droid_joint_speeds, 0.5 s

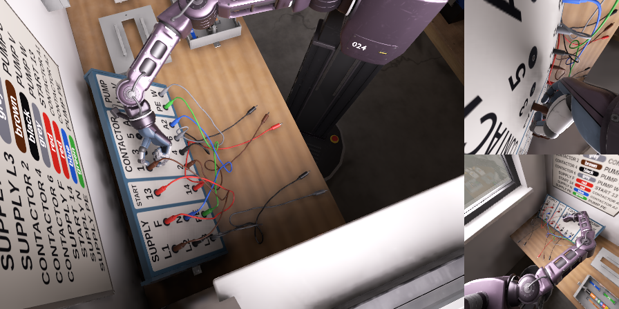R joints 82 67 -106 53 -25 56 -26, 572 -446 163, 93 20 -32, -36 63 -68, 10, tips 15 23 90, 15 56 91, 5 36 63, -8 34 55, -18 33 50. Torso joints 746. Base. Camera 750 -200 958, -33 -7 -94, -32 95 4

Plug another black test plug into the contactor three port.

[0.35, 0.44, -0.08, 0.87, -0.45, -0.24, 0.51, 0.87, 0.000, 0.000, 0.000, 0.000, 0.000, 0.000, 0.000, 0.001, -0.002, 0.000, 0.000, 0.000, 0.000, 0.000, 0.000, 0.000, 0.000, 0.000, 0.000]
